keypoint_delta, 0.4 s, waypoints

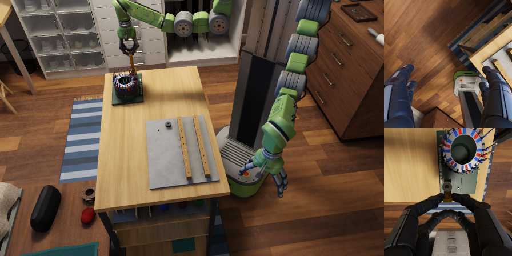R -330 888 1373, 1 100 0, -99 1 -16, 9, tips 19 -13 146, 18 12 146, -18 5 145, -18 -5 145. L 247 870 556, 0 100 0, -82 0 58, 126, tips 18 74 147, 18 -74 147, -18 -74 147, -18 74 147. Base. Camera 1908, 0 74 68, 100 0 0

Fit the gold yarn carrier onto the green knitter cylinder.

R458511483489500498508500501t500526485i500462475m500467476r500533476 L500500499 B500500500
